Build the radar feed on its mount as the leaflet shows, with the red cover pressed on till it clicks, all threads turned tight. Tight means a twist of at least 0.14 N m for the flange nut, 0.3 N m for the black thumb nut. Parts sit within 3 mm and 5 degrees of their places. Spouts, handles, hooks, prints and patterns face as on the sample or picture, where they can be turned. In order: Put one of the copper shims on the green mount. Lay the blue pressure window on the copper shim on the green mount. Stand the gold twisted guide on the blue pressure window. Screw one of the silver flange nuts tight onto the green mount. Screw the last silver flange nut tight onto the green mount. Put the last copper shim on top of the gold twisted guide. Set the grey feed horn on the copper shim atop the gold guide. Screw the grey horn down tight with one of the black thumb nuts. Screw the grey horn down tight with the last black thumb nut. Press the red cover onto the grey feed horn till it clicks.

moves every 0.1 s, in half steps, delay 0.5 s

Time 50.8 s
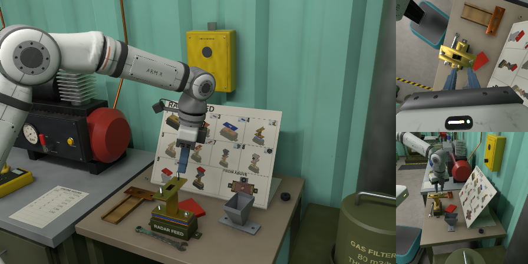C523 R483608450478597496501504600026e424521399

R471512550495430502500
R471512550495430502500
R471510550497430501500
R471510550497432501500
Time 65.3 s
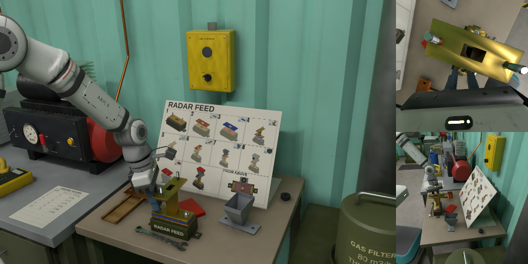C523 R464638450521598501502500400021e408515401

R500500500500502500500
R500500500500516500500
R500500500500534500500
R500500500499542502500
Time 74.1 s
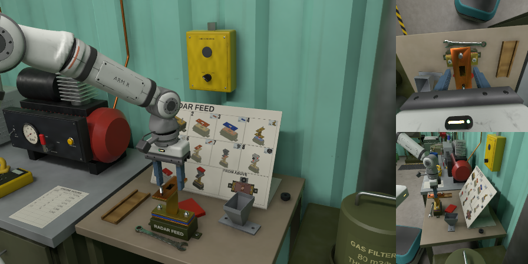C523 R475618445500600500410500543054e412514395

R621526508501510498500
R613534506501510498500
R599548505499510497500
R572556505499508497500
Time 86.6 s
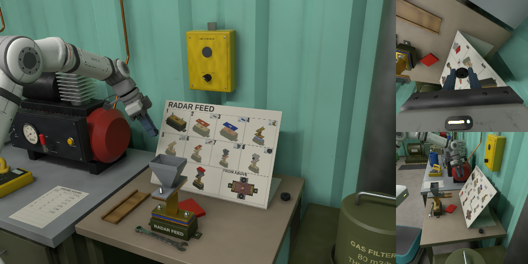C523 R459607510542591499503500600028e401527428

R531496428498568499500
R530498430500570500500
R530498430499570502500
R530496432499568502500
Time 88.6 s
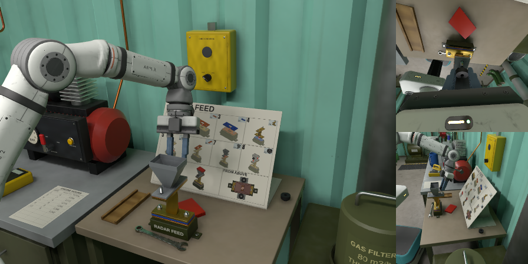C523 R480609455491591459598500479028e423528415

R500504500500526500500
R500500500500532500500
R500500500500530500500
R500500500500520500500
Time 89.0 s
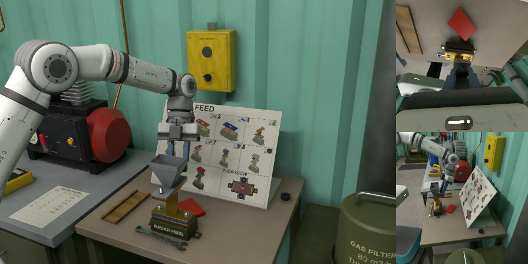C523 R480614455491591459598500479028e424529416

hold
hold
R500500500500500500510
R500500500500500500505
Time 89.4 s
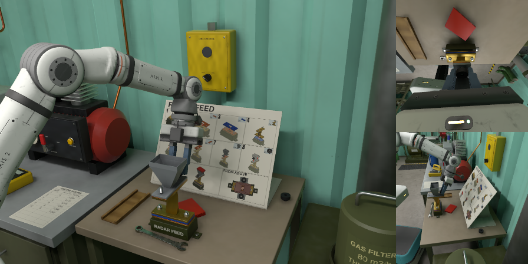C523 R480615455484591461592500462028e426531416

hold
hold
R500500500
R500502509
R496504512
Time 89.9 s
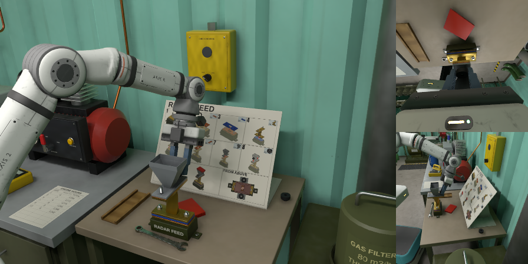C523 R480615455482591462590500456028e427532416

R489504492
R484502471
R491502470502500501500
R508502486
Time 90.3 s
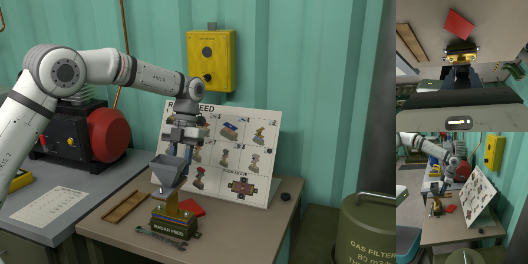C523 R480615455482590462590500456033e427532416

R524500519
R527500544
R515500540
R496500516
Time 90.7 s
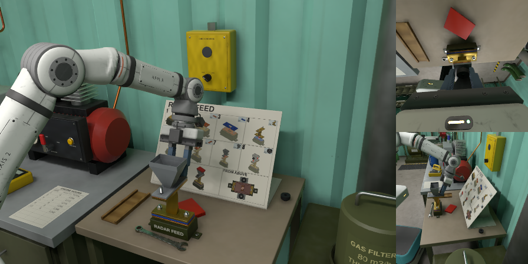C523 R479615454482591462590499456034e426530415

R476498481
R473498456
R488498459
R505498482
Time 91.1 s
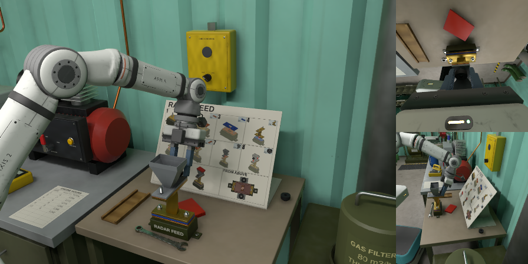C523 R481616456481591462590501456034e429533417

R524500519
R527500544
R515500540
R496500516
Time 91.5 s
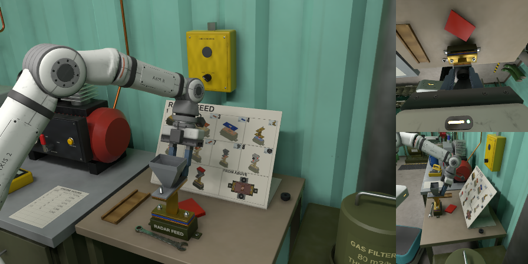C523 R479616454482591462590500456034e426531415

R476498481
R473498456
R488498459
R505498482
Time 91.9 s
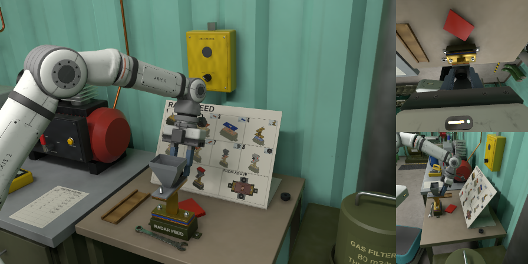C523 R481616456481591462590500456034e429533417

R524500519
R527500544
R515500540
R494500515
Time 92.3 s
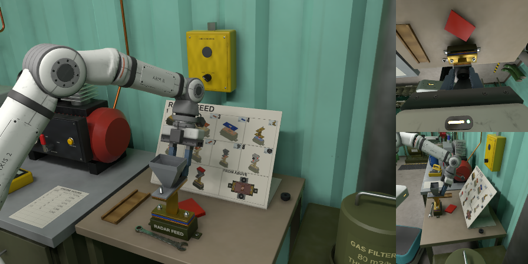C523 R479616454482591462590500456034e426531415

R476500481
R473498456
R486498458
R506498480
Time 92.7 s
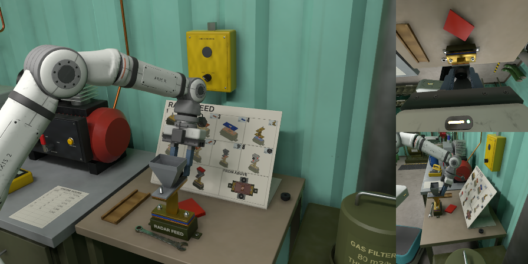C523 R481616456481591462590500456034e429533417

R524500519
R528502545
R515502540
R494500515
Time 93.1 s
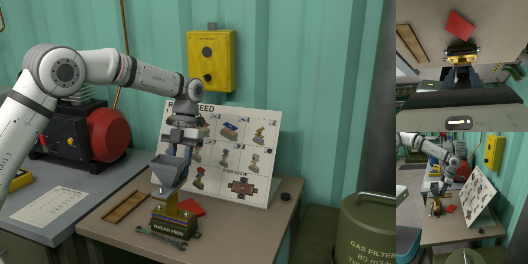C523 R479616454482591462590500456034e426531415

R476498481
R473498456
R488500459
R505498482
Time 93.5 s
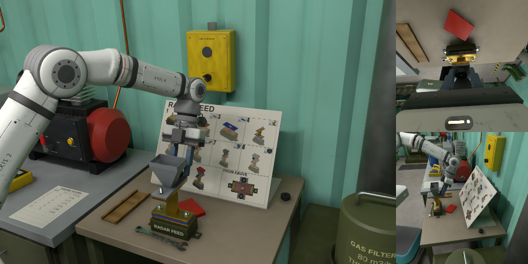C523 R481616456481591462590501456035e429533417

R524500519
R527500544
R515500540
R496500516
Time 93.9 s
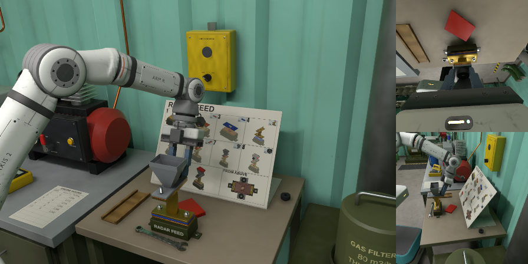C523 R479616454482591462590500456034e426530415

R476500481
R473498456
R488498459
R505498482
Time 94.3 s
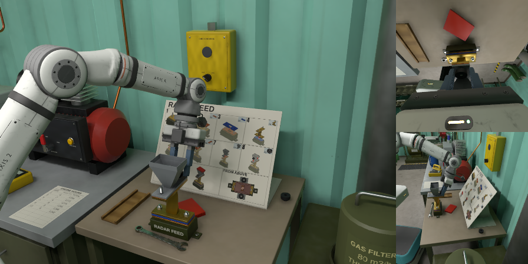C523 R481616456481591462590501456034e429533417

R524500519
R527502544
R515500540
R496500516
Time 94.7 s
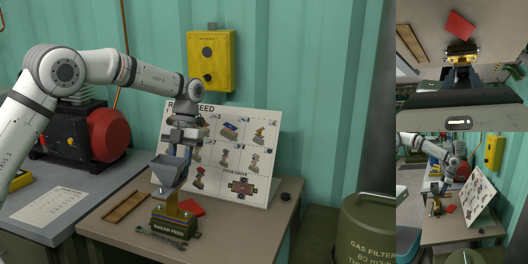C523 R479616454482591462590500456034e426531415

R476500481
R473500456
R488498459
R505498482
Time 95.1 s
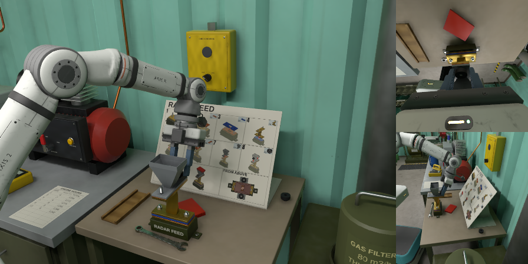C523 R481616456481591462590501456034e429533417

R524500519
R527500544
R515500540
R496500516
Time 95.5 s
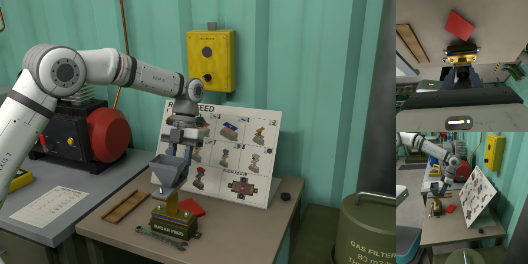C523 R479616454482591462590500456034e426531415

R476500481
R473500456
R486500458
R507498483
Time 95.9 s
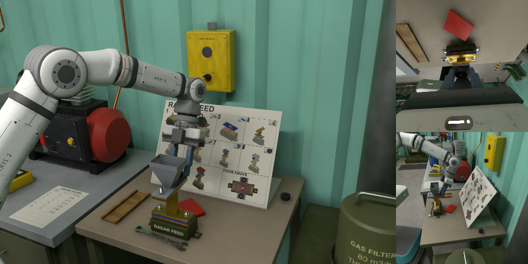C523 R481616456481591462590501456034e429533417

R524498519
R529500543
R522500535
hold
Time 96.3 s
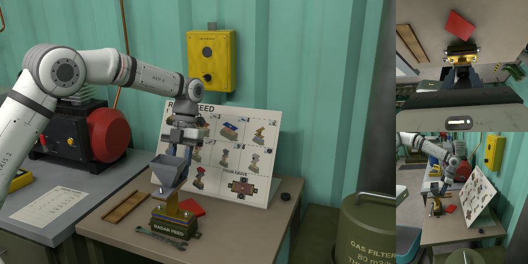C523 R479616454482591462590500456034e426531415

R504500500
hold
R502500501
R494500503
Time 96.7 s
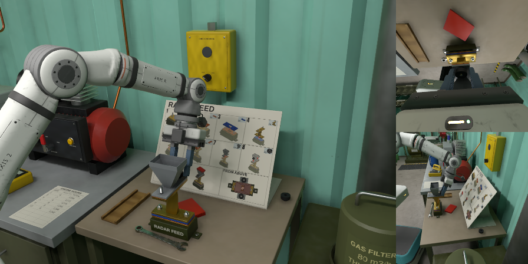C523 R481616456481591462590501456035e429533417

R485500503
R475498480
R473498456
R485498456
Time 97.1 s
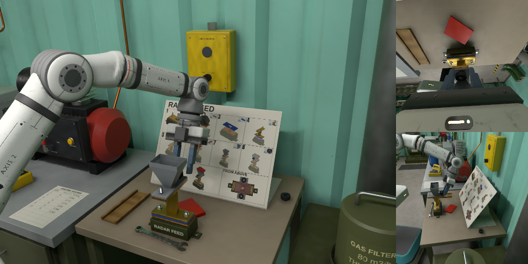C523 R482616458481591462590500456034e430535418

R504498480
R525502518
R527502544
R516500542
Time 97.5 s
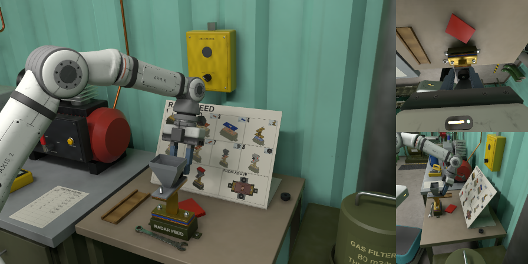C523 R480616456482591462590500457034e428533417

R498500521
R478498482
R474498459
R486498463
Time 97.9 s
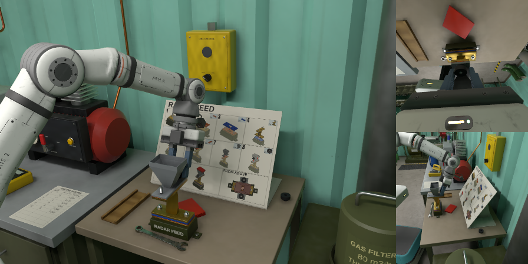C523 R480616454481591462590500456035e427531415

R506496494499498502503
R515502510497482501503
R507502504498466499500
R496498500500458500500
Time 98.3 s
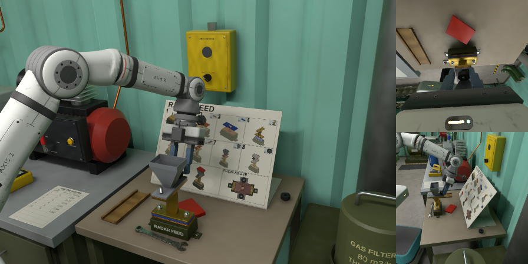C523 R480616457482591462590500457034e428533417

R497500501500456500500
R500502500500456500500
R499500502501460498482
R497498501500476500500
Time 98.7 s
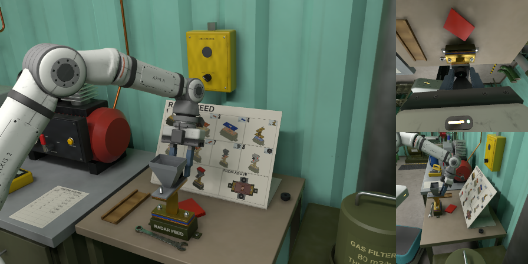C523 R481616455485591460594500465037e427531416

R500500500500492500500
hold
R500500500500502500500
R500500500500518500500
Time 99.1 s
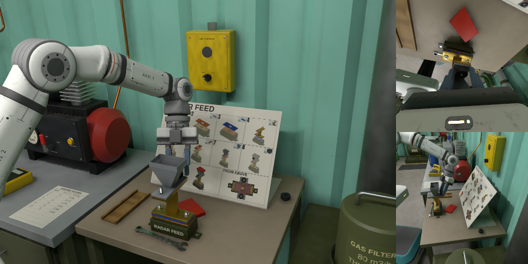C523 R480616455498591458600500496032e423529416

R500500500500538500500
R500500500500550500500
R500500500500554500500
R502500501500554500500
